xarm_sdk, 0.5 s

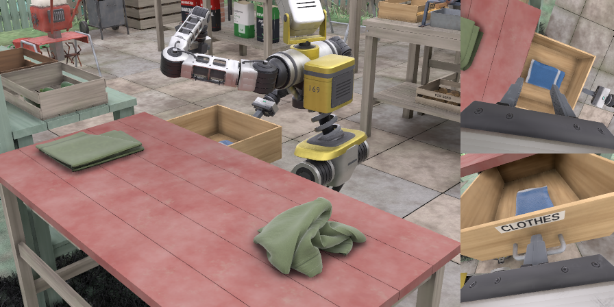R 407 -132 724, 9 85 -52, 99 -11 0, 0. L 439 171 1031, 26 1 -97, 1 -100 -1, 55. Base. Camera -1132 1641 1609, 63 -67 -40, -74 -68 -3
right.set_servo_cartesian([407.1, -132.3, 723.6, -179.7, -58.3, 83.6])
right.set_gripper_position(0)
left.set_servo_cartesian([439.1, 171.2, 1031.3, -179.6, -15.1, 0.5])
left.set_gripper_position(427)
base.move(0.0, 0.0, 0.0)

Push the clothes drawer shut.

right.set_servo_cartesian([408.1, -122.7, 724.1, -179.6, -58.3, 83.6])
left.set_servo_cartesian([439.2, 171.0, 1031.3, -179.6, -15.1, 0.5])
base.move(0.1, 0.0, 0.0)
